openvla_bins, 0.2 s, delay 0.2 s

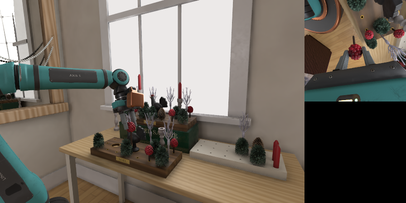R -100 111 758, 27 96 -11, 70 -12 70, 40. Camera 445, -2 -99 -15

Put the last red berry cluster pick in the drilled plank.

103 131 153 128 128 128 84
